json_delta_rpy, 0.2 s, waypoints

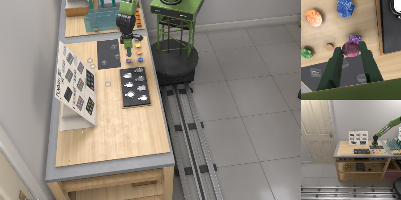R 814 -12 69, 0 0 -100, 88 47 -1, 33. Base. Camera 2161 704 1359, -61 -26 -75, -37 93 -3

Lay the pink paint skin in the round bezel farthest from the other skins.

{"arm": {"position": {"x": 45.9, "y": 38.6, "z": 2.0}, "rotation": {"roll": 0.0, "pitch": -0.2, "yaw": 0.0}, "grip": 0.30}}
